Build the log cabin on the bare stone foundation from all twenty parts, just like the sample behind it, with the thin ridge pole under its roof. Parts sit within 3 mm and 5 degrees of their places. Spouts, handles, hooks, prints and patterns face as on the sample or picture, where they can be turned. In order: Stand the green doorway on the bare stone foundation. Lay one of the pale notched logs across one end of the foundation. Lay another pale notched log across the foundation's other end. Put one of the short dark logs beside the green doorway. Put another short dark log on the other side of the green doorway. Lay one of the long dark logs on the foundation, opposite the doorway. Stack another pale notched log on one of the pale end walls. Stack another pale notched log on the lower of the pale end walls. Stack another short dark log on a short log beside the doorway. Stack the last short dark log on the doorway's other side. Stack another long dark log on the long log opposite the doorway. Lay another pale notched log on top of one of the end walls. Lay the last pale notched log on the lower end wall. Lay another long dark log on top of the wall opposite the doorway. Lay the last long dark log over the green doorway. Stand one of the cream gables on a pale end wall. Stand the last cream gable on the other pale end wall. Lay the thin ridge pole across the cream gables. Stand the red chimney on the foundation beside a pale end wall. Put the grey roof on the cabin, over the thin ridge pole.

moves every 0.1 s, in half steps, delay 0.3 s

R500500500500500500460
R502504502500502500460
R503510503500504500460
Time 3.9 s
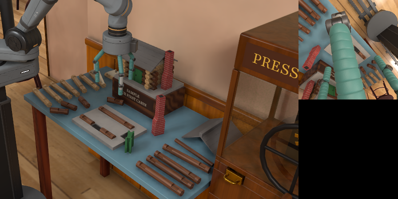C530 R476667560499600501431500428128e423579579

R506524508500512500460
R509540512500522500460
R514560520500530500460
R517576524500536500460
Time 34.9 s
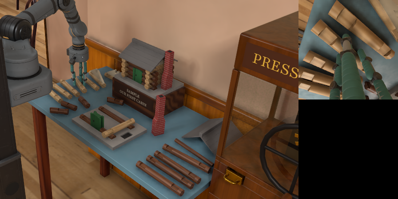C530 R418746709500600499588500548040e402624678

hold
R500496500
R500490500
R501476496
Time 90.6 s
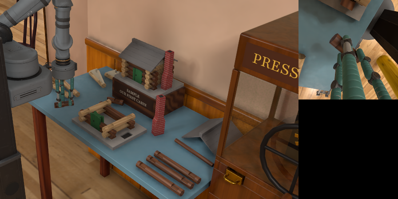C530 R413730632498600499551501414039e410596629

R536476488500434500500e509482486
R536476488500434500500e509484486
R534476485500436500500e513482489
R534480485500434500500e516486491
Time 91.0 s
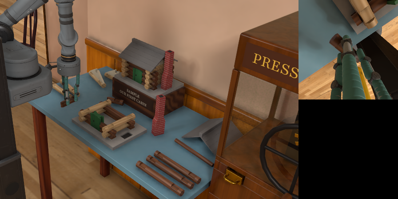C530 R421724629498600499585501447039e411592625

R534486485500434500500e515490489
R534488485500434500500e517492489
R534492485500434500500e517498489
R534496485500434500500
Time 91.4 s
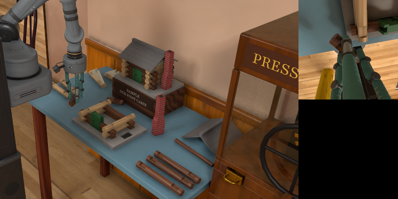C530 R427720626499600499599501488039e413589623

R534498485500434500500
R534504487500438500500
R531512489498446500500
R520518492498462500500
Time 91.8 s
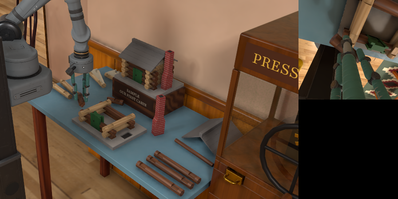C530 R435718623498600499593502536039e417588621

R509520496500480498500
R502514498500492498500
R500506500
hold
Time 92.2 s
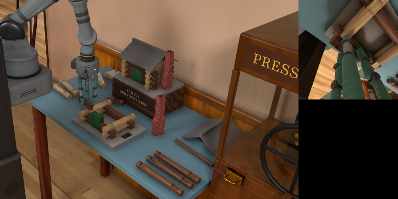C530 R441720621498600499572502569039e422591620

hold
R500502500502498500500
R500508502
R500518502
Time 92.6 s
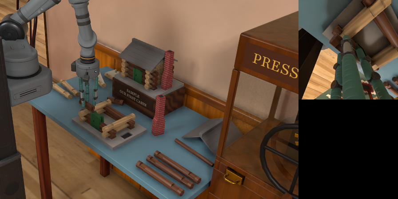C530 R441722621499600499570501572039e423592620

R500524500
R500524500
R500522500
R500516500
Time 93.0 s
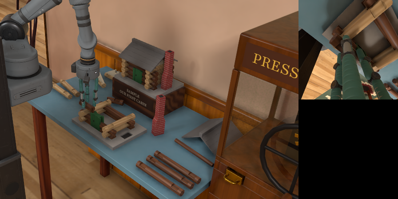C530 R441724621499600500569501572039e425594619

R500512500
R500506500
hold
hold
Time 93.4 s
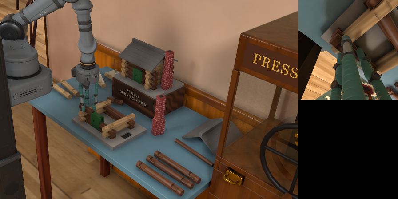C530 R441729621499600500569501572039e428597620

R500500500500500500515
hold
hold
hold
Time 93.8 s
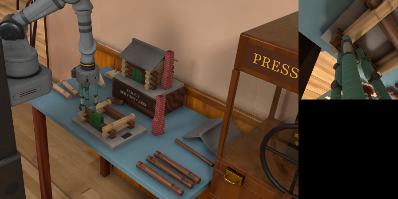C530 R441730621499600500569501572039e428598620

hold
hold
R500492500500500500503
R500482500
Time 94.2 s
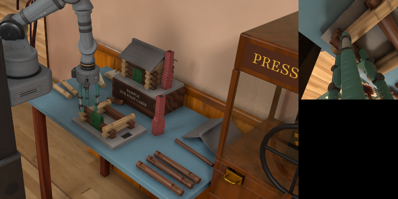C530 R441730621499600500569501572054e428598620

R502466502500506500500
R505452507500514500500
R510450519500530502500
R514454528500546502500
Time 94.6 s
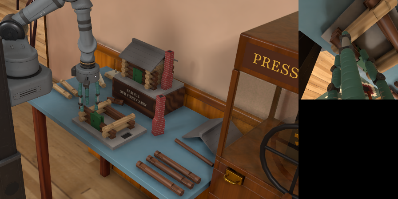C530 R441727621499600500570501572057e427597620

R519458533500558502500
R521462535500562502500
R522462538500564502500
R522464538502564502500
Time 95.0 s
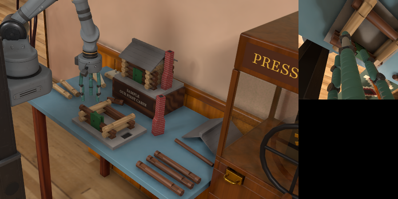C530 R444715626498600499589502546057e421588623

R522464538502564502500
R521466535502564502500
R520466537502564502500
R522468538502564502500
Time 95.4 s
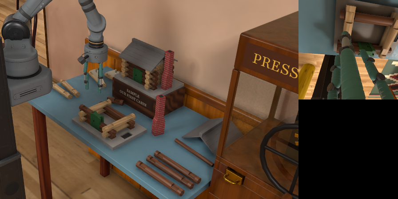C530 R448708633497600500600503505057e419585626

R522468538502564502500
R523468536503564503500
R520468537503566503500
R522470538503566503500
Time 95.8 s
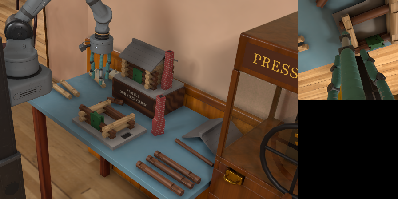C530 R454700642495600501588505453057e418583629

R522472538502564500500e496506509
R522472538502564500500
R520472537504566501500
R524472538504566501500
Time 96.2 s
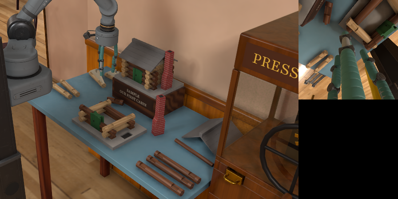C530 R458694649495600505560507420057e419582631

R524476538502566500500
R522478538502564500500
R521484535504562499500
R520498531504556499500
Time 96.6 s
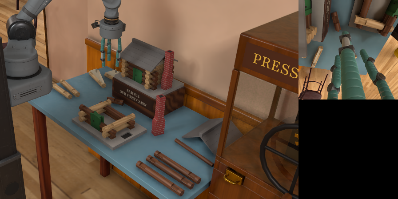C530 R463688658497600508516508402057e418583633

R516536522502540500500
R509574514500522500500
R505604507
R500616502
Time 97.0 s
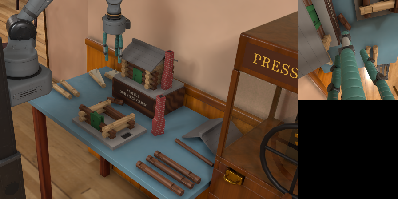C530 R467689665501600509470509405057e420586637

R498622500502500498500e535570516
R500622498e534576514
R500616498e532578513
R500606500
